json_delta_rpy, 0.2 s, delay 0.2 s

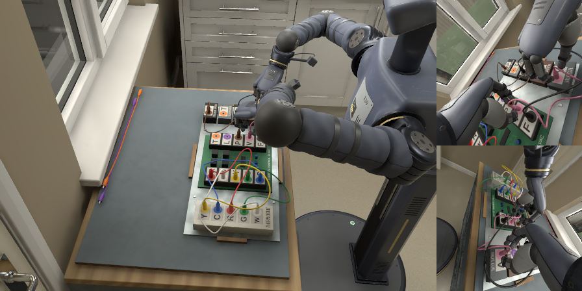R 352 -180 86, 0 0 -100, 51 86 0, 22, tips 15 28 124, 24 65 125, 6 66 125, -10 40 66, -22 39 60. L 414 -65 88, 1 0 -100, -82 58 -1, 22, tips 15 -28 124, 24 -66 125, 6 -65 125, -10 -40 66, -22 -39 60. Base. Camera 445 889 977, 5 -70 -71, -100 -8 1

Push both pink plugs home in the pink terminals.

{"right": {"grip": 0.10, "thumb": {"thumb_x": 0.0, "thumb_y": 1.8, "thumb_z": 0.0}, "index": {"index_x": 0.0, "index_y": -2.5, "index_z": 0.1}, "middle": {"middle_x": 0.0, "middle_y": -2.5, "middle_z": 0.1}}, "left": {"grip": 0.12, "thumb": {"thumb_x": 0.1, "thumb_y": -1.9, "thumb_z": 0.0}, "index": {"index_x": 0.0, "index_y": 2.5, "index_z": 0.1}, "middle": {"middle_x": 0.0, "middle_y": 2.0, "middle_z": 0.0}}}
